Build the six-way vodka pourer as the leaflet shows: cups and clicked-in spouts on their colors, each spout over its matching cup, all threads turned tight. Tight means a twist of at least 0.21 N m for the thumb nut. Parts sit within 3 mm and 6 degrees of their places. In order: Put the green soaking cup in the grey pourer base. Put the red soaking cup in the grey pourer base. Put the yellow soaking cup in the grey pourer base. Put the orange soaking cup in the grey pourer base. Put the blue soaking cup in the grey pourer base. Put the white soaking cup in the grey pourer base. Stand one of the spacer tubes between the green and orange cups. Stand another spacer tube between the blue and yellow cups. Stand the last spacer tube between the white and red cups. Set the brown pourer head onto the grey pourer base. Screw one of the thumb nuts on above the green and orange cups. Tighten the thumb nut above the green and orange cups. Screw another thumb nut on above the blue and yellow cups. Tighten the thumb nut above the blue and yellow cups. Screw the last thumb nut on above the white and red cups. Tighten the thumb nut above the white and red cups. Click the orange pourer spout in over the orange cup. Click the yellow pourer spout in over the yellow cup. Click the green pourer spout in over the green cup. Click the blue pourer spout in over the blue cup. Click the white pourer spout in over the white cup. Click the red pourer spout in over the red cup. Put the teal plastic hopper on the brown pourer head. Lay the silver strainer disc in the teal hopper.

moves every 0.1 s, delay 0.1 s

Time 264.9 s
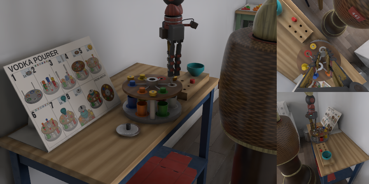C524 R530615557501600500531500405019e546444550

R501515501
R502513500
R501511500
R502512500
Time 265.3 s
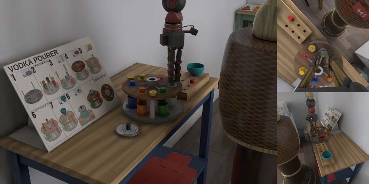C524 R530622557501600500531500405019e542449552

R502513500
R502514500
hold
hold
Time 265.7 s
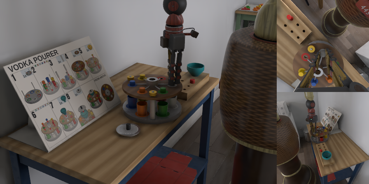C524 R530622557500600500531500405019e542450552

hold
R501505500
R501499500
R501497500e498498500
